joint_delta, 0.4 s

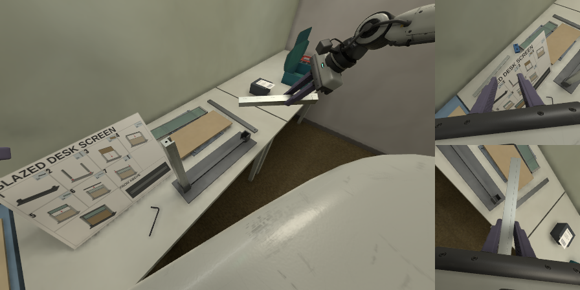R joints 7 120 -26 101 -46 44 -74, 450 -509 269, 46 16 -88, 80 -51 33, 27. L joints 66 74 -39 124 -98 79 24, 493 285 359, 61 -24 -75, -37 -93 -1, 50. Torso joints 399. Base. Head -28 50. Camera 138 -36 583, 57 -30 -77, -47 -88 0

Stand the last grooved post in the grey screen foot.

R500540555550446473441473 L500501500500501499499500 B500500500
